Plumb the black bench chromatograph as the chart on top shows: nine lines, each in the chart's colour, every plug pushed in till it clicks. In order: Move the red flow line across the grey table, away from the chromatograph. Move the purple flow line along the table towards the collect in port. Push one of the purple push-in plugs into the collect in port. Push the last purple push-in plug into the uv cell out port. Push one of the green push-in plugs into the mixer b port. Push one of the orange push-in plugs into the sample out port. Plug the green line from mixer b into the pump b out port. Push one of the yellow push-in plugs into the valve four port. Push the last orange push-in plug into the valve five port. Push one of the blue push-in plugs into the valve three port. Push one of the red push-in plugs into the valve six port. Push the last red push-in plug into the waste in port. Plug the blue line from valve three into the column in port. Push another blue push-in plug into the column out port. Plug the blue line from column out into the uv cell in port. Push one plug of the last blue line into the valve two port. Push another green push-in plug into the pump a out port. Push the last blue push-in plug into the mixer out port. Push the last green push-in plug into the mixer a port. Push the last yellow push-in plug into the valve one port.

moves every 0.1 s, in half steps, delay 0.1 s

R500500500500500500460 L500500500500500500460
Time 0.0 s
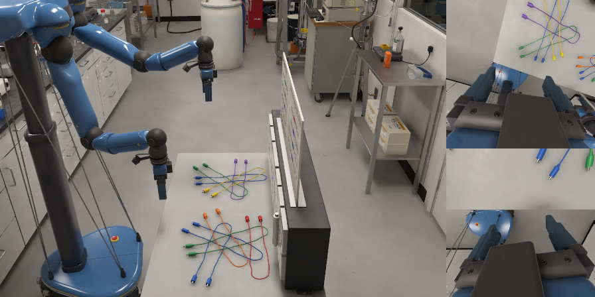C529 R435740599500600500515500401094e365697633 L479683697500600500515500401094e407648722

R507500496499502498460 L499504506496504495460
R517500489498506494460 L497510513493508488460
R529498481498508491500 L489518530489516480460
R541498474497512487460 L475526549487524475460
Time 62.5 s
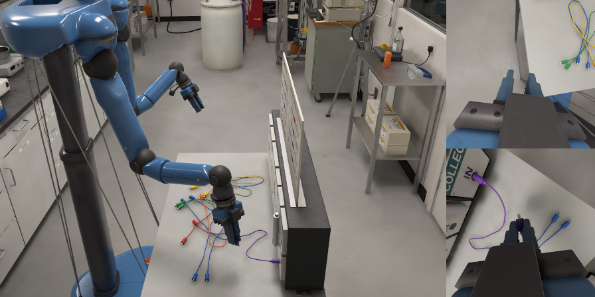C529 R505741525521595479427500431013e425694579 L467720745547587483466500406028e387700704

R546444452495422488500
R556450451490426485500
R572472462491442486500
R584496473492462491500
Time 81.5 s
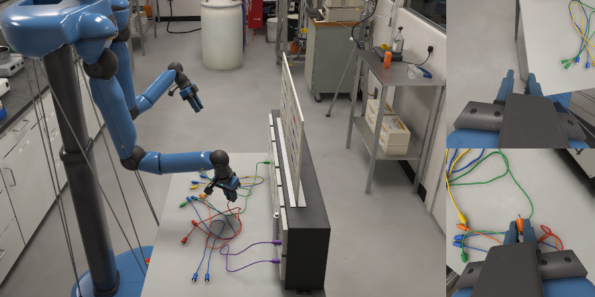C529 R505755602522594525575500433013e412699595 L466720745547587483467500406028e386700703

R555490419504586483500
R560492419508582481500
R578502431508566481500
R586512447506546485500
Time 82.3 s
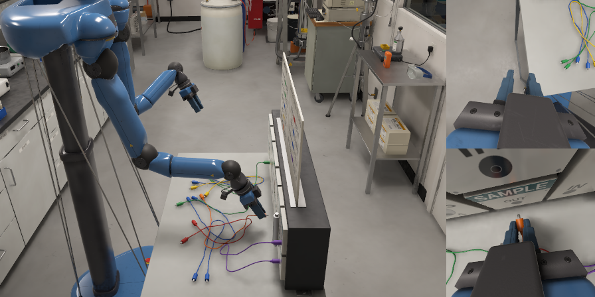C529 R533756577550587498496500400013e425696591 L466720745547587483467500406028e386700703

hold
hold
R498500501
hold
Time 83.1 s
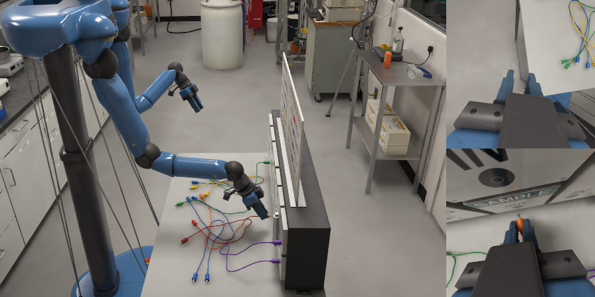C529 R535757577549587498496500400013e427695591 L466720745547587483467500406028e386700703

R517500499498500501500
R522498498500500503500
R523498499501500504500
R528498500501500504500
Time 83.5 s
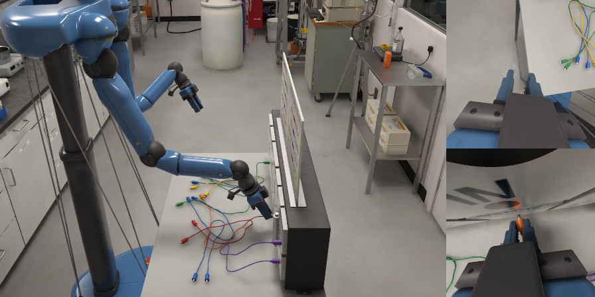C529 R538757577548588498496500400013e432693590 L466720745547587483467500406028e386700703

R527500498
R524500498
hold
hold
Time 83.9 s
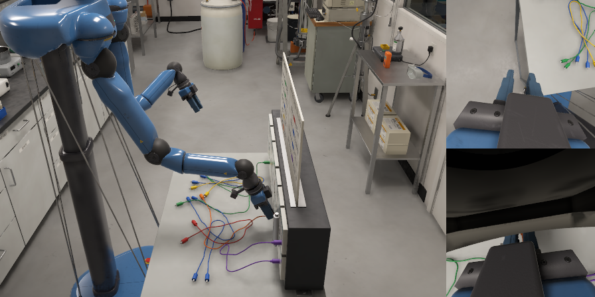C529 R540757577544590498496500400013e437691590 L465720745547586483467500406028e386700703

R510498500 L506504482501508502500
R502500499499500496514 L507508461501516502500
L503514435501526502500
R500498500 L497516412501536502500
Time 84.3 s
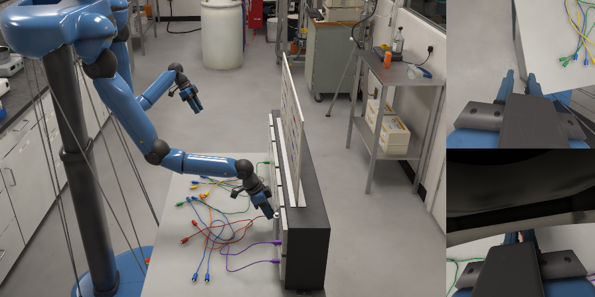C529 R540757577545589498496500400013e436691590 L466721740546587481461500408028e385700702

R484488500 L492520387503548500500
R466474500500500497500 L489524370504556502500
R435456499502498499500 L482524365503562503500
R403440499501492502500 L478524366501568502500
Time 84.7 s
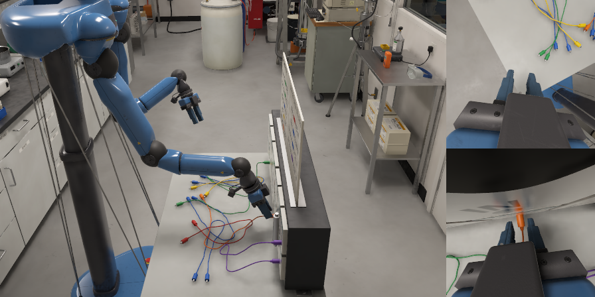C529 R535752577546589498497500400027e426695591 L465726713533589468428502431028e376700699

R384432497501480502500 L473526367500570500500
R374432492503470503500 L470528369500572500500
R373430488504460502500 L470530369500576497500
R378430484503452500500 L473532369500578497500
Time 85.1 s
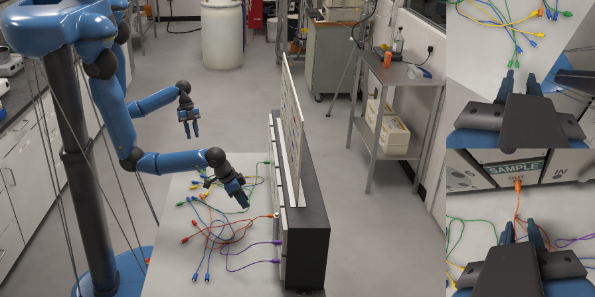C529 R512739576545589505510501401027e410699593 L460732687514589457404502472028e375700702

R390432479502452496500 L474534371499578498500
R407438478502458493500 L477536371499578498500
R433456485501470494500 L480538372497576500500
R461472491499480496500 L482542375497574500500
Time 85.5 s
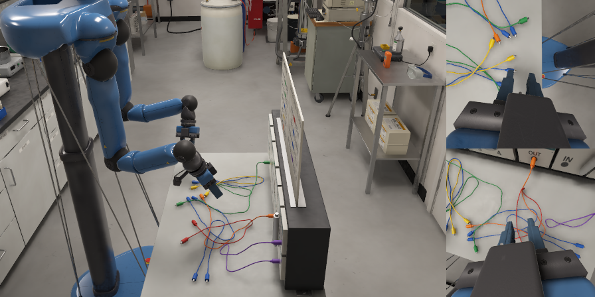C529 R488724572544587522543501410027e397700596 L454740658489590457405504531028e384700704

R482486494 L486546379496572501500
L490548384497568505500
L493550400499556508500
L492548421499544508500
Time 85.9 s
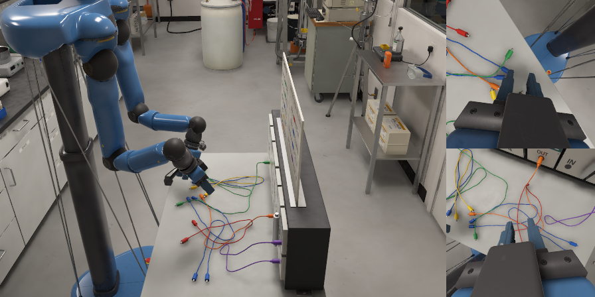C529 R483720570543586525550500414027e396700596 L450750631466589468435503576028e403698693

L493542451499528506500
L498532478500512503500
L501516494
L500504500500500500500
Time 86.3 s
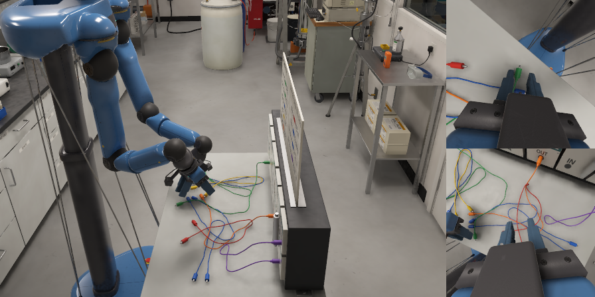C529 R483720570543587525550500414027e396700596 L449760619455587478455499589028e414693681

R498500501
hold
L502500499500502500500
L499502496497506503500
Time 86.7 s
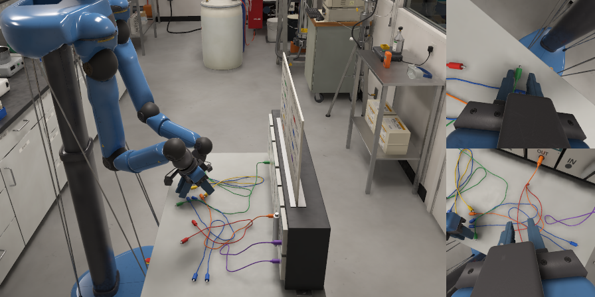C529 R482720570543587525550500414027e396700596 L449760619455587478455499589028e414693681

L498508494497508505500
L496522495496512508500
L496532495495514509500
L497532497495510507500
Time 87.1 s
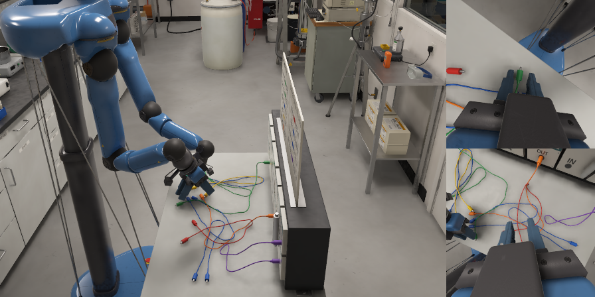C529 R482720570543587525550500414027e396700596 L448763618450584479461500592028e418691678

L499528498498506504500
L500522500
L500516500500500500472
hold
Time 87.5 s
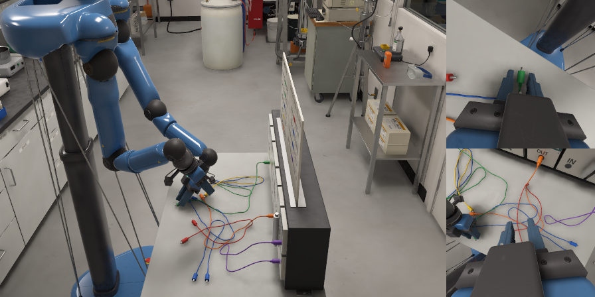C529 R483720570543587525550500414027e396700596 L448769618446582480466500594028e423687674

hold
L501500502
hold
hold
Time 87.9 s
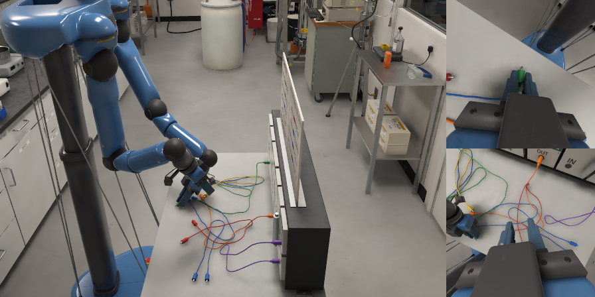C529 R482720570543587525550500414027e396700596 L448770618446582480466500594014e424687674

L500498500
L500482497499500498500
L505462496499498496500
L518436503502486493500
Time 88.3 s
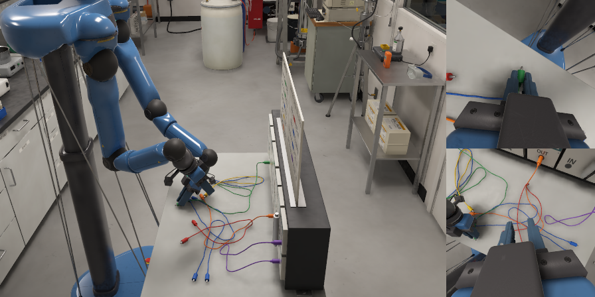C529 R483721570543587525550500414027e396700596 L448769618446582480466501594014e423688675

L533420512506470492500
L553438524513448487500
L575468534516430484500
L585486544514422486500
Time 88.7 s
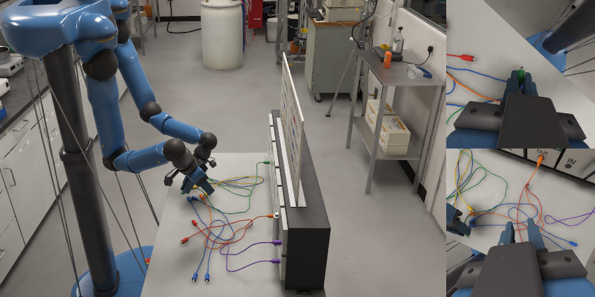C529 R482720570543587525551500414027e396700596 L456755620459587473445499583014e416693682

L588492550511420485500
L586494554510418487500
L584494561507418489500
L583494569504418489500
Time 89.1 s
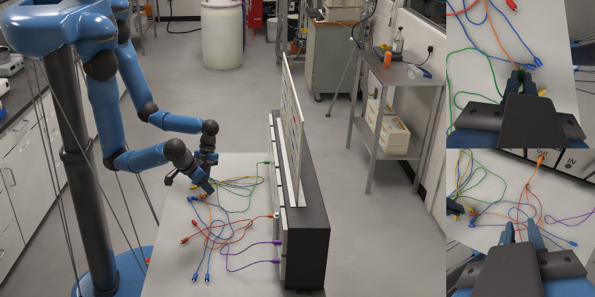C529 R483720570543587525550500414027e396700596 L475752631488593465407501536014e412696690

L584494576501418489500
L581494583498418491500
L580492587495416491500
L576494595492418491500
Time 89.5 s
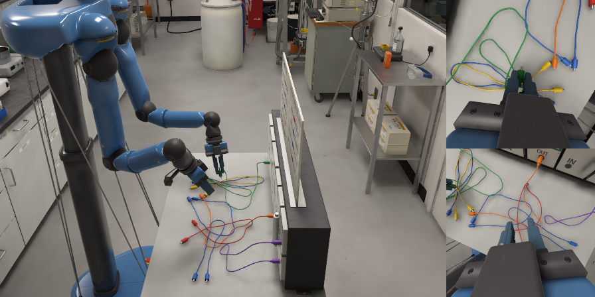C529 R482720570543587525550500414027e396700596 L493751648516593467404508474014e409697695

L574494602491418489500
L572494609488418489500
L570496613487420487500
L573502616484422487500
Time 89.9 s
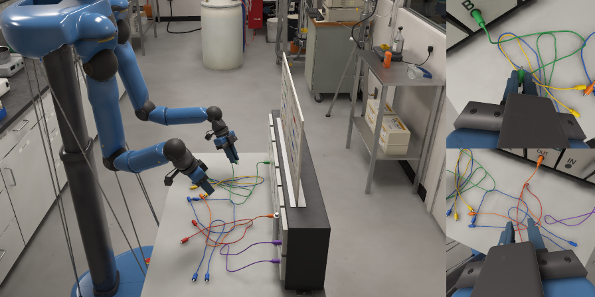C529 R482720570543587525550500414027e396700596 L510749670541589478439509421014e407698699

L578508614483426486500
L587520587488444489500
L590530553492464494500
L573528526
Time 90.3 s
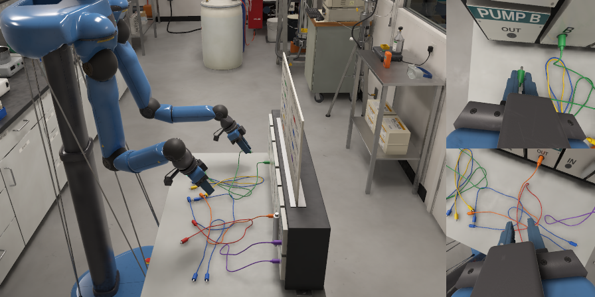C529 R482720570543587525550500414027e396700596 L527752694556582494488501401014e415696702

L546522506500496500500
L522510498
hold
hold
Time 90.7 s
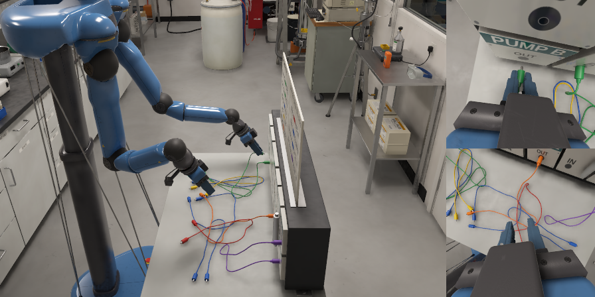C529 R483721570543587525550500414027e396700596 L539756697557582497496499400014e427691702

hold
hold
L508502501500500497500
L514502501501500494500
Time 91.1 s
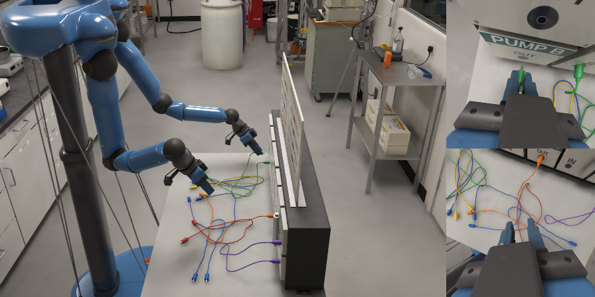C529 R482720570543587525550500414027e396700596 L538756697557582497496500400014e427691702

L517500502
L518498500
L520498499
L522500498501500502500
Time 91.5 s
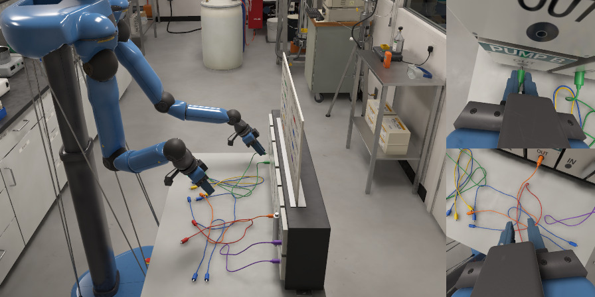C529 R483720570543587525550500414027e396700596 L542756697559580497496500400014e430689702

L527498498501500504500
L536496499
L538498499500500497500
hold
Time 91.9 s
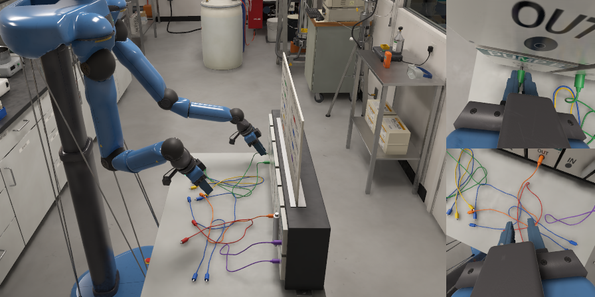C529 R481720570544586525551500414027e396700596 L543757697555584498496500400014e435686701

hold
hold
hold
hold
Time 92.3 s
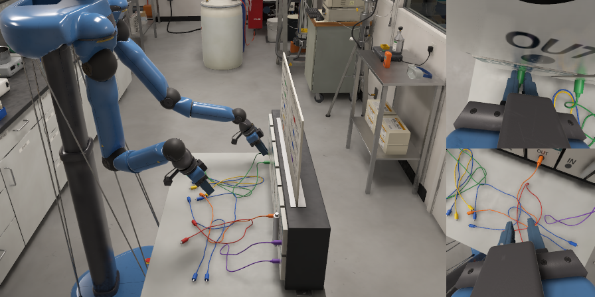C529 R482720570543586525551500414027e396700596 L545757697555583498496500400014e437685701

hold
hold
hold
R502506512502506506500 L512498498
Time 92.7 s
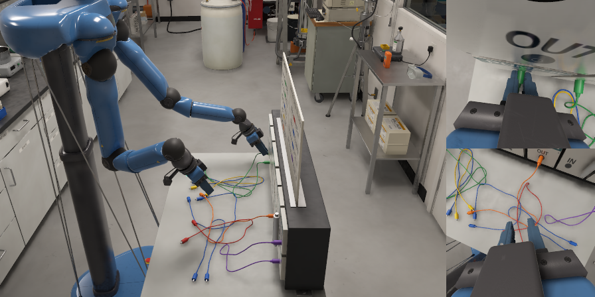C529 R482720570543586525550500414027e396700596 L545757697555583498496500400014e437685701

R499512527507514512500 L504498499499500496514
R492520550515526521500
R482528569520538530500 L502496499
R475536586520550540500 L492486499501500494500
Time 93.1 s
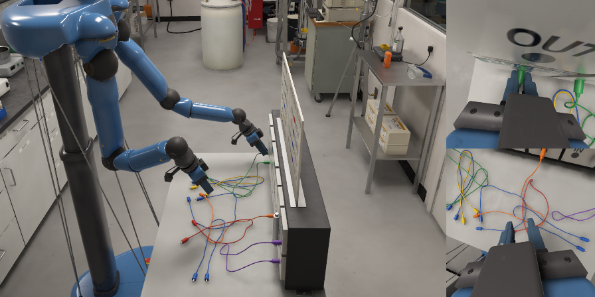C529 R481723576538589526540510409027e394700597 L545757697556583498496500400014e435686701

R473538593517560546500 L473470502501500494500
R473538587512560542500 L442460509500502497500
R475536577506558539500 L419452515
R477534573501562538500 L400450530500504503500
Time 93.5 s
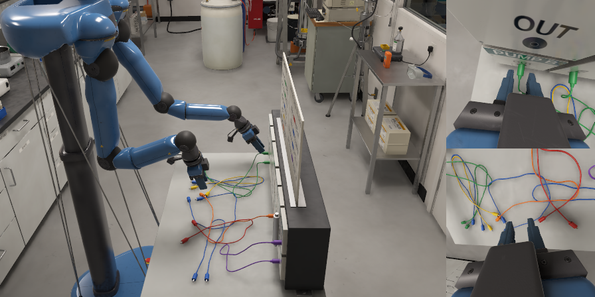C529 R476731596519595524493526404027e390700597 L539751697558581498495500400028e426691702

R482536572495568538479 L386452550501510507500
R488538570488572533500 L380458565503514510500
R494536565483574530500 L384462573502516512500
R500534560478576523500 L385462577500516510500
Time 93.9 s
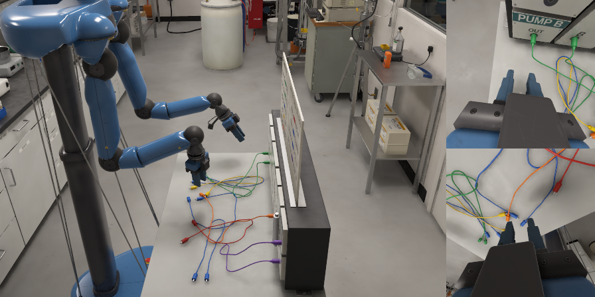C529 R471740612502599514441513421027e393700596 L515740707554584495489501401028e404699705

R503534554474576516500 L386462578499516508500
R507532549470576511500 L387460580499516508500
R510532546468576508500 L390456583499514506500
R513532544464574501500 L397456582500514503500
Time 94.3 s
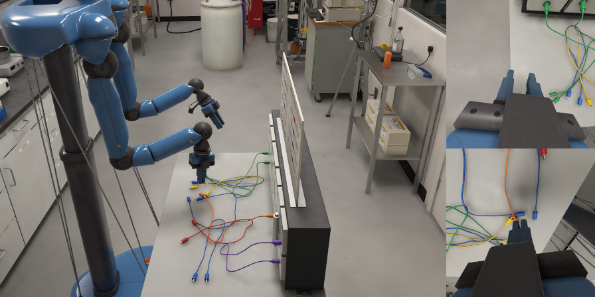C529 R472748624491599495406490467003e403700598 L490731725548587488477500403028e389700704

R515530540461572496500 L407458579500514500500
R516530536458566493500 L427464565502510499500
R514532530455556493500 L452476545503506500500
R509528521462540495500 L473488524501504502500
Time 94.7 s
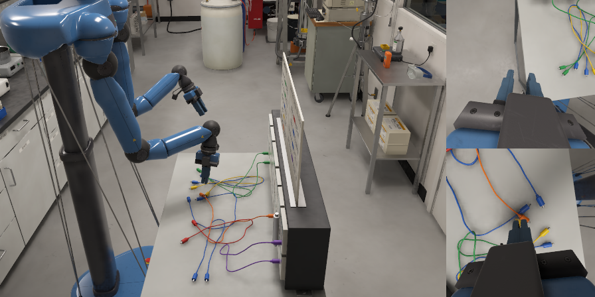C529 R475755633484595472403491524003e416697608 L470722741548586484468500405028e385700702

R505520509473520499500
R501512502486508501500 L497498500
R500504500496502501500
hold
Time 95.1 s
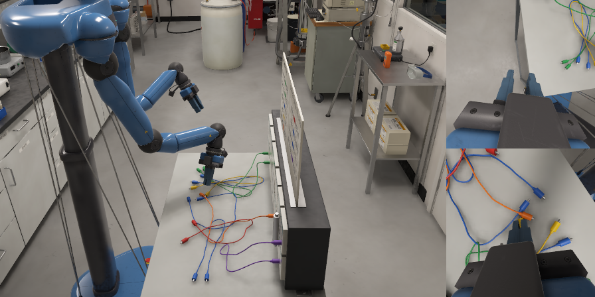C529 R476760636478587455410500544003e425693617 L467720745547587483467500406028e386700703

hold
R500500500500500500519
hold
hold
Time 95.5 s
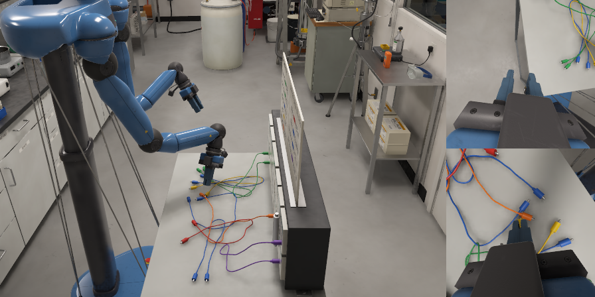C529 R476760636478586455410500544003e426693617 L466720744547587484467500406028e386700703

hold
hold
hold
hold
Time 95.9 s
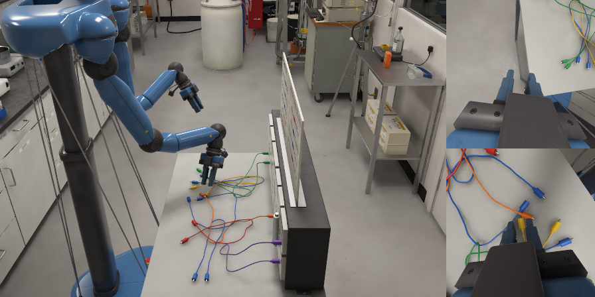C529 R476760636478586455410500544022e426693617 L466720745547587484467500406028e386700703

R499510498
R500524497
R502534496
R500540497502500499500
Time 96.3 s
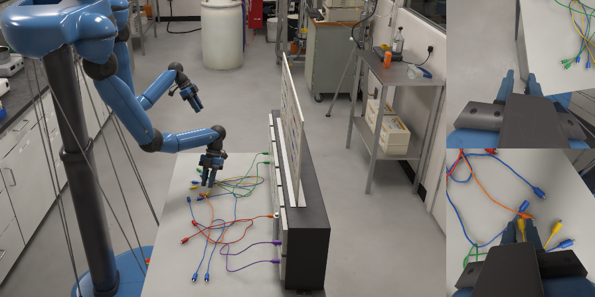C529 R476762636478586455410500544022e426693617 L466720745547587484467500406028e386700703

R499536498
R500528500502500499478
R501516502
hold
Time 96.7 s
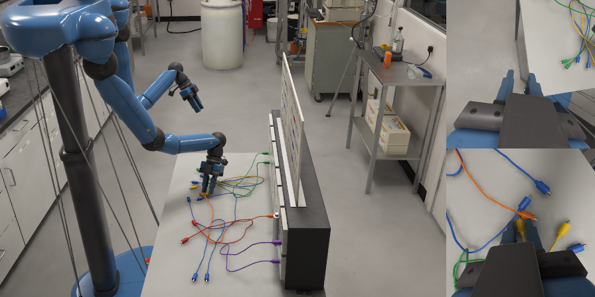C529 R476770635478587455410500544022e428692618 L466720744547587484467500406028e386700703

hold
hold
hold
hold
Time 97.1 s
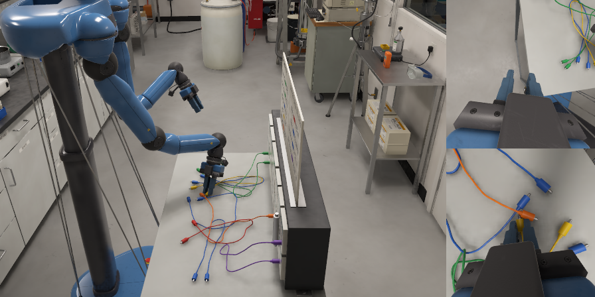C529 R477771635478587455410500544014e428692618 L466720745547587484467500406028e386700703

R499494498502500499500
R500480500507500496500
R508458501518492493500
R513436497526482491500
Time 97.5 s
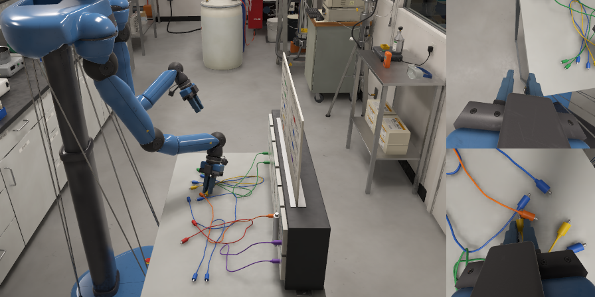C529 R477769636480588458410500544013e426693617 L466720745547587484467500406028e386700703

R521438491531462493500
R534456485532440495500
R546474480526428494500
R552486481518424490500
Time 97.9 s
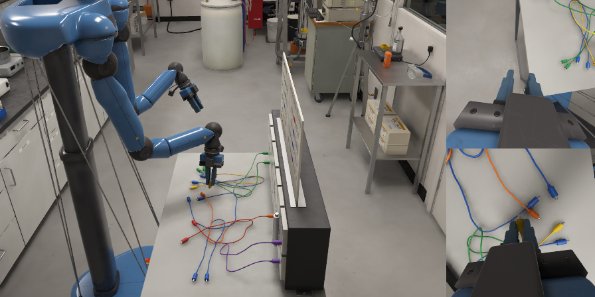C529 R482757634494597476401498516013e417697608 L466720744547587484467500406028e386700703

R555490478513424487500
R555490473507424486500
R557488471502422483500
R558486470496422480500
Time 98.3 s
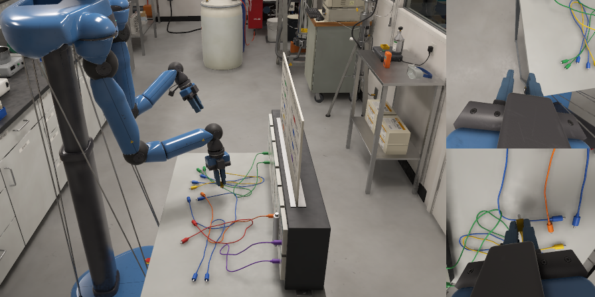C529 R494754629513599488409507458013e413698603 L466720745547587484467500406028e386700703

R560486466489424478500
R565486462484426477500
R572486459480428475500
R581486457474430475500
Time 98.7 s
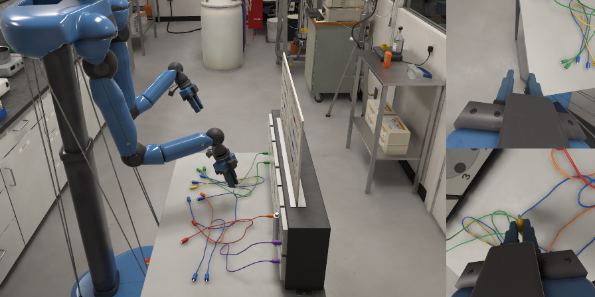C529 R507751621533594496450514415013e412699601 L466720744547587484467500406028e386700703

R588496462474444478500
R592510471482462484500
R580516481490478490500
R555514491495490497500
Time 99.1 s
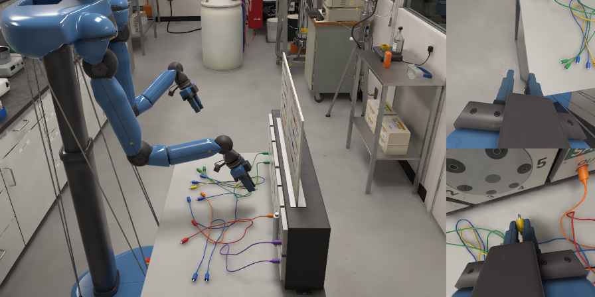C529 R527751613549587498492502400013e419697600 L466720744547587484467500406028e386700703

R527510498
R508504501
hold
hold
